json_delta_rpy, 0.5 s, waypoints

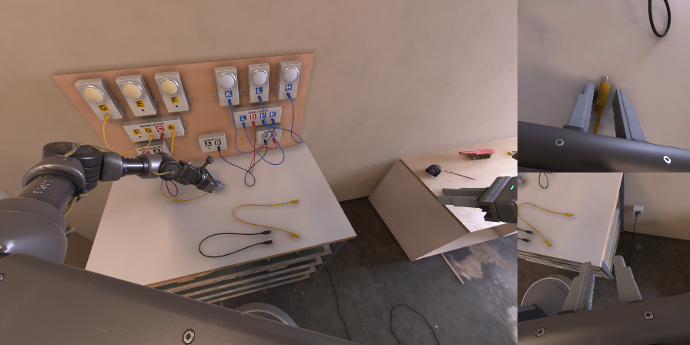R 487 -389 332, 44 48 -76, 74 -67 1, 25. L 608 303 23, 43 -39 -81, -67 -74 0, 25. Base. Head 12 50. Camera 126 16 745, 63 14 -77, 21 -98 0

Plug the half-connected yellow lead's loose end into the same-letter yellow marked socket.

{"right": {"position": {"x": -0.2, "y": 0.1, "z": 0.3}}, "left": {"position": {"x": -0.1, "y": 0.9, "z": -3.1}, "rotation": {"roll": 0.0, "pitch": -0.1, "yaw": 0.1}, "grip": 0.00}, "base": {"forward": 0.2, "left": 0.0, "turn_left": 0.0}}
